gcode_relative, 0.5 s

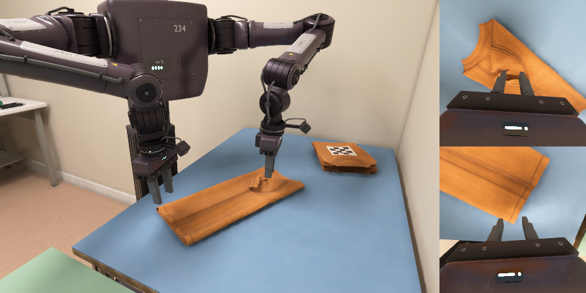R 311 -117 68, -2 10 -99, 55 -83 -10, 40. L 363 198 67, -1 0 -100, 61 -79 0, 28. Base. Camera 887 -313 431, -78 50 -37, 54 84 0

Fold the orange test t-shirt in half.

T1 G91 G1 X-7.0 Y-0.3 Z-5.3 A1.2 B0.4 C-11.9 S40.2
T2 G91 G1 X-2.2 Y-3.3 Z-30.5 A0.2 B-0.3 C-4.9 S27.7
